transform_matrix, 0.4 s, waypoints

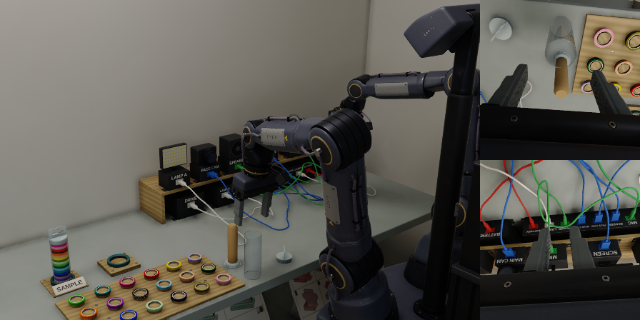R 545 -237 1012, 47 0 -88, 0 100 1, 22. L 340 259 968, 14 0 -99, 0 100 0, 74. Base. Camera -702 1105 1593, 74 -58 -34, -61 -79 0
right matrix: -0.885 0.001 0.466 0.545 0.003 1.000 0.005 -0.237 -0.466 0.005 -0.885 1.012; gripper: 0.022
left matrix: -0.991 -0.002 0.136 0.340 -0.002 1.000 0.001 0.259 -0.136 0.001 -0.991 0.968; gripper: 0.074
base: 0.000 0.000 0.000

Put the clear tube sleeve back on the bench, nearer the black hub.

right matrix: -0.936 0.000 0.353 0.448 0.002 1.000 0.005 -0.210 -0.353 0.005 -0.936 1.038
left matrix: -0.991 -0.001 0.137 0.341 -0.001 1.000 0.001 0.259 -0.137 0.001 -0.991 0.968
base: 0.001 0.000 0.001
